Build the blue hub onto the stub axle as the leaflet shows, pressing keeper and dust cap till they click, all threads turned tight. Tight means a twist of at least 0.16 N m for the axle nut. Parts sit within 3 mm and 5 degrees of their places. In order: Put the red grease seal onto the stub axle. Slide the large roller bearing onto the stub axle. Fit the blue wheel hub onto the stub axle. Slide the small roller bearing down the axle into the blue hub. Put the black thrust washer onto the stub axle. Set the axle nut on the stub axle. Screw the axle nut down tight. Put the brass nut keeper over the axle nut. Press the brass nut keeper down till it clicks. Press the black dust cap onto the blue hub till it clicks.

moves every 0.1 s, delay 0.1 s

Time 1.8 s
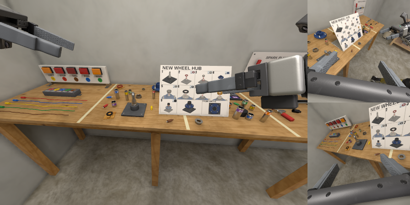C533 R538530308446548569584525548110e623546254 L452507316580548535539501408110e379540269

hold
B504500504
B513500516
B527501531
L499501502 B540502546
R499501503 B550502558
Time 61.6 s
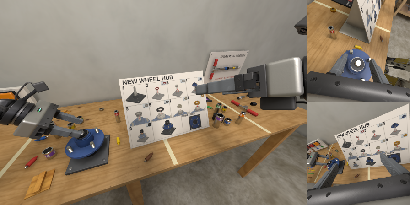C533 R538530309446548569584525548110e624546254 L437568315562572532546500411058e373547233

L486491545501489499500
L484501550501488499500
L483506552501487499500
L482509553501487499500
L482512552501487500500
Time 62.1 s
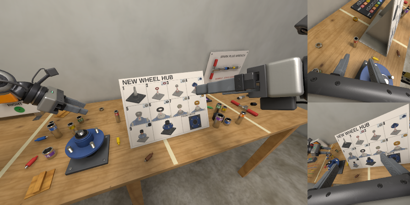C533 R538530308446548569584525548110e624546254 L429566340556570545563499422048e373539247

L482514551501488500500
L483516549502488500500
L483518547502488499500e510490529
L484520544501489500500e512490530
L485521542501489500500
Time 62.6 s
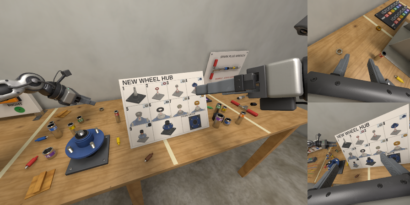C533 R538531309446548569584525548110e624547253 L420574366546569557578499438048e377534263

L486521538501490500500
L487521534501491500500
L489519528501493500500
L492515521501495500500
L495509511501497500500
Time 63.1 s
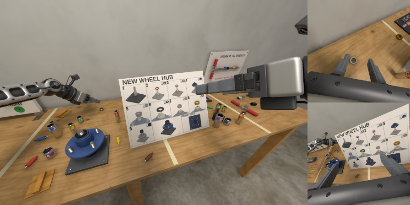C533 R538530308446548569584525548110e624546254 L414584384537568563587500450048e384532278

hold
hold
hold
hold
L502509504
L503519507
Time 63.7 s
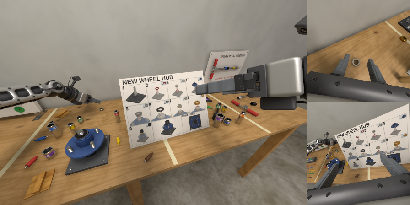C533 R538530309446548569584525548110e624546254 L413585386536567565588500452048e386533280

L504525509499501501500
L504524508
L504522505500501500500
L501520503
L500516501
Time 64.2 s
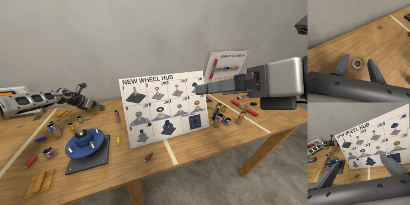C533 R538530309446548569584525548110e624546254 L415598389536568564587500450048e390538285

L500512500
L500506500
hold
L500500500
L500500500500500500460
L500500500500500500460
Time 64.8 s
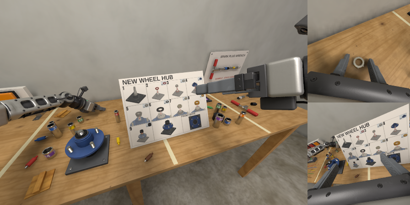C533 R538530309446548569584525548110e624546254 L415602389536568564587500451048e391541286

L500500500500500500460
L500501500500500500490
L500500500500500500490
L500500500500500500490
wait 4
L501489496500501500500
L503477489500502500500
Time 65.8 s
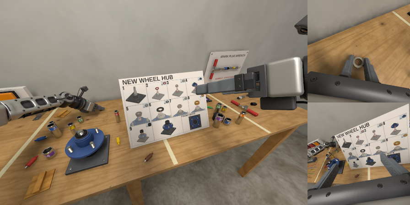C533 R538530309446548569584525548110e624546254 L415602389536568564587500450027e391541286

L507468477500505500500
L510468465500508500500
L512469458500510500500e479488464
L513470455500511500500e481492463
L514470454499511499500
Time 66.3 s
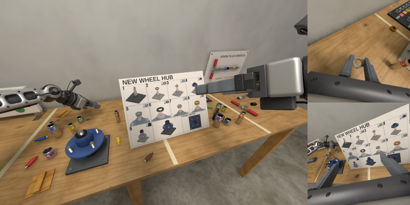C533 R538530309446548569584525548110e624546254 L420586374543568559580501440027e382534274

L514470453499511499500
L514471452500511500500
L514472451500511500500
L514475451499511500500
L514478450499512500500
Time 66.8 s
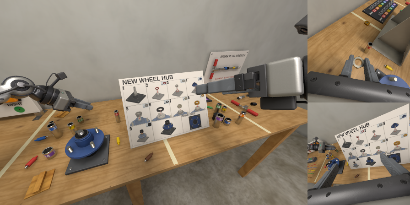C533 R538530309446548569584525548110e624546254 L427570348554568550568501426027e374536254

L514483450500512500500
L514487450500512499500
L514495452499511499500e500516472
L513502456499510500500e501517473
L510507465500509500500
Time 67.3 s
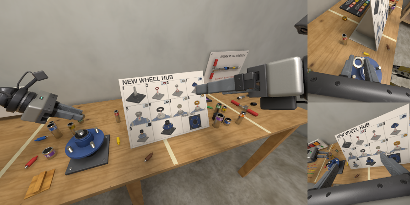C533 R538530309446548569584525548110e624546254 L434564323563568538552500414027e373543238

L507509474500507500500
L504507486
hold
hold
hold
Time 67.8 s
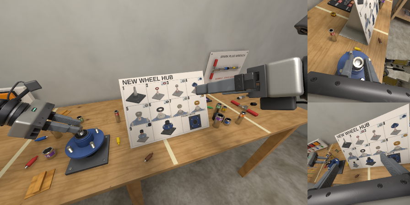C533 R538530309446548569584525548110e624546254 L437567313565568533545500411027e374547231

L501502500
L503504500499500500500
L502505500
L501505500
L500504500
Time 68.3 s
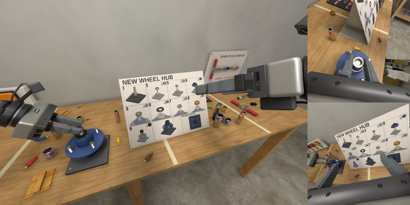C533 R538530309446548569584525548110e624546254 L438569314565568532545499411027e373547231

L500504500
hold
L500501500500501500500
L500500500500507500500
L500500499500513500500
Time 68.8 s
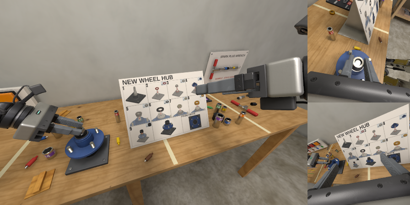C533 R538530309446548569584525548110e624546254 L438570314566568532543500410027e373547231

L500500499500516500500
L500500499500516500500
L500500499500516500500
L500501499500516499500
L500501499500516499500
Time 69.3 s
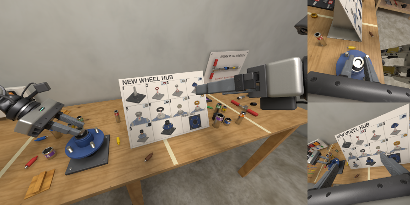C533 R538530309446548569584525548110e624546254 L438570313573568509512500401027e373542241

L499501499500516500500
L499501499500517500500
L499501499500515500500
L499501499500509500500
hold
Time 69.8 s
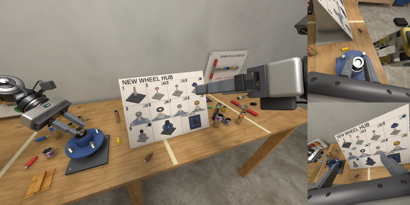C533 R538530309446548569584525548110e624546254 L438570313573568490487500401027e373538249

hold
L499501500500500500515
hold
hold
hold
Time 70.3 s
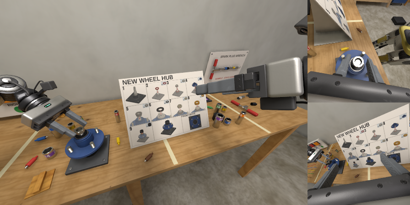C533 R538530309446548569584525548110e624546254 L438570312573568489485500401042e374538251

L501499500500500501500
L500500500500500505500
L500501500501500509500
L500502500502500513500
L500502500503500517500
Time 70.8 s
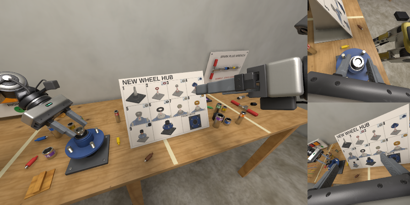C533 R538530309446548569584525548110e624546254 L438571312567574490486499401042e374537251

L499502501503500519500
L499502501503500519500
L499502500502500518500
L498502500502500518500
L498501500503500519500
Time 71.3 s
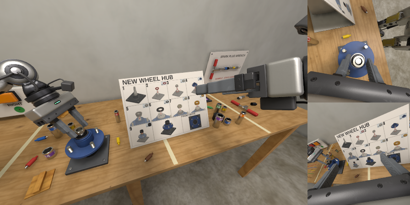C533 R538530309446548569584525548110e624546254 L437572313538592494486499401042e375534257

L498501500503500519500e507486516
L499500501503500518500
L498499501502500517500
L499500500501500513500
L499500500501500509500
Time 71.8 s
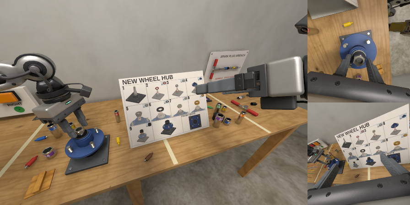C533 R538530309446548569584525548110e624546254 L436572313506600498486499401042e379527266

L499500500501500505500
hold
hold
L501500500
L501501500500497500500
L501501499500480500500
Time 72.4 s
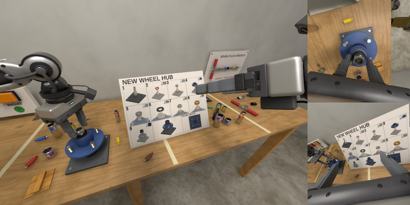C533 R538530309446548569584525548110e624546254 L436572313500600500486500401042e380525268

L500500499500461500500
L500500500500451500500
L500500500500449500500
L500500500500449500500e501497500
L500500500500449500500
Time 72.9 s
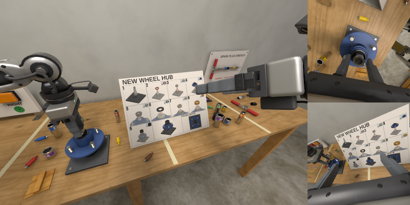C533 R538530309446548569584525548110e624546254 L436572313500600500550500413042e380526269

L500500500500449501500
L500500500500449501500
L500500500500449500500
L500500500500449500500e500498499
L500500500500449500500
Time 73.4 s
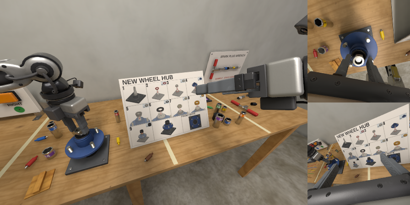C533 R538530309446548569584525548110e624546254 L436572313500600500599500488042e380525269

L500499500500449501500
L500500500500449500500
L500500500500449500500e500497499
L500500500500449500500
L500500500500451501500
